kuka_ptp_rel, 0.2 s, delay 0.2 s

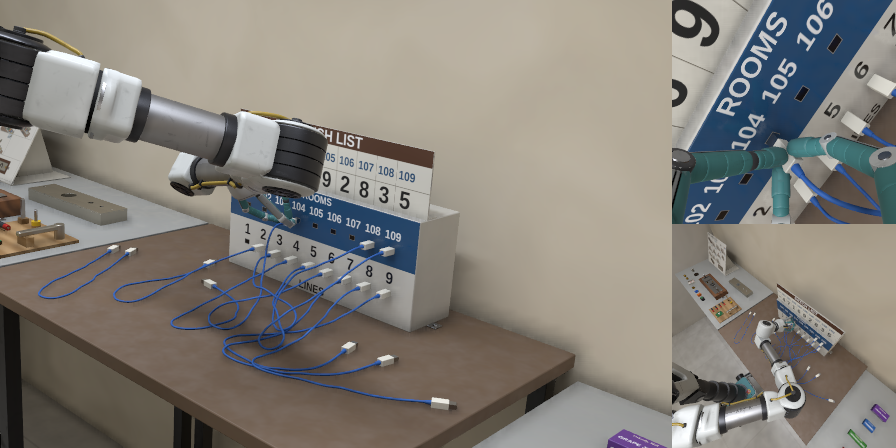R joints 74 33 -102 109 16 -71 -87, 704 -39 158, 78 4 -63, -63 -5 -78, 5, tips 0 -3 195, 11 3 198, -11 4 198. Torso joints 452. Base. Camera -512 -1253 646, 72 64 -28, 68 -73 7

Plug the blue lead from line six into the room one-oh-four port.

PTP_REL {A1 0.06, A2 -0.03, A3 0.05, A4 -0.22, A5 0.13, A6 0.18, A7 -0.13}
GRIP(15.1)
